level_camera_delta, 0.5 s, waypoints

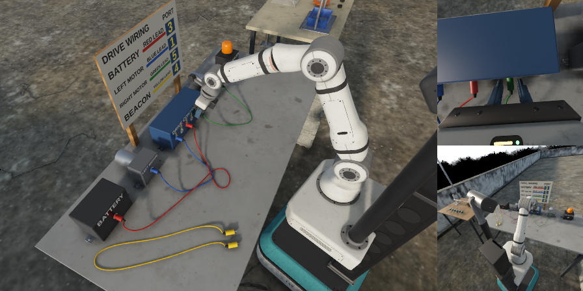R -89 798 855, -33 93 17, 45 0 89, 30. Base. Camera 852, -1 77 64, 100 1 0

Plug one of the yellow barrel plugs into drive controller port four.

R513468489503491498500 B500500500
